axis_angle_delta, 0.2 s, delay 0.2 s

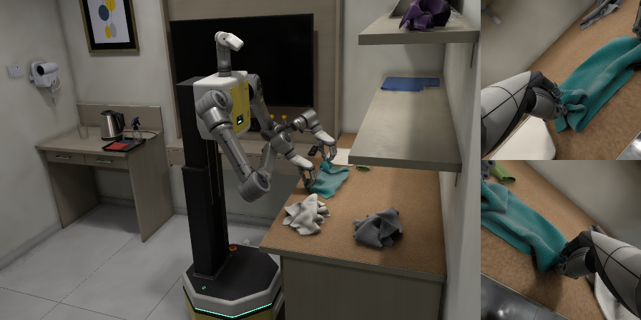R 432 -14 43, 0 0 -100, 100 0 0, 2, tips 19 52 134, 24 71 134, 7 68 135, -11 66 132. L 474 245 69, 0 -1 -100, -96 26 0, 2, tips 18 -48 134, 25 -70 135, 7 -63 137, -11 -60 132. Base. Camera 884 -1787 887, -37 85 -36, 92 38 -7

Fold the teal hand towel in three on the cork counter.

right rotation: 0.23 0.75 -0.61 0.1; gripper: 3.6; thumb: -0.4 -2.8 0.1; index: 0.0 0.9 0.2; middle: 0.0 1.1 0.0; ring: 0.0 1.4 0.0
left position: 0.0 0.0 0.0; gripper: 3.8; thumb: -0.4 2.5 0.0; index: 0.0 -1.1 0.0; middle: 0.0 -1.5 -0.2; ring: 0.0 -2.0 0.0
base: 0.0 0.0 0.0
